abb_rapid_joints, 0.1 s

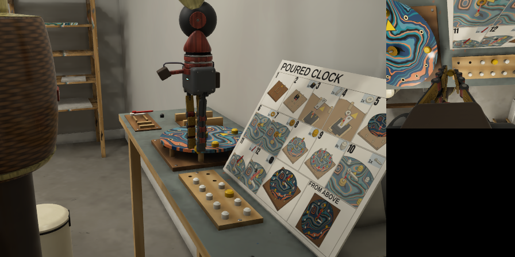R joints 20 34 45 86 -1 15 -19, 506 -175 82, 0 0 -100, -1 -100 0, 17. Torso joints 472. Base. Camera 200 -1029 369, 31 91 -27, 95 -32 -1
MoveAbsJ [20.2,34.1,45.0,85.9,-0.6,14.6,-18.9], vmax, fine, tool0;
g_MoveTo 17.0;
Set_torso [472.2];
Set_base [0.0,0.0,0.0];

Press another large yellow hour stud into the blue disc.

MoveAbsJ [14.6,31.5,46.3,89.2,1.0,12.8,-14.9], vmax, fine, tool0;
g_MoveTo 0.0;
Set_base [0.0,0.1,0.0];
